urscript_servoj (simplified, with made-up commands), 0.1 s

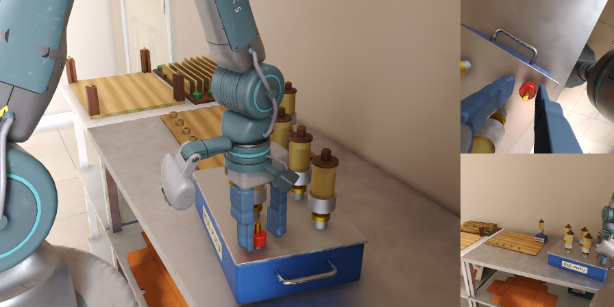R joints -36 23 137 0 20 -78, 328 216 109, 1 1 -100, -91 -41 -1, 41. Torso joints 209. Base. Camera 234 -446 572, 9 90 -43, 99 -10 -1
servoj([-0.6268, 0.3929, 2.3840, 0.0046, 0.3498, -1.3684])
rq_move(139)
set_torso([0.209])
set_base([0.000, 0.000, 0.0000])

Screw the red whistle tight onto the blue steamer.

servoj([-0.6071, 0.3953, 2.3804, -0.0060, 0.3558, -1.8669])
set_base([0.000, 0.000, 0.0001])
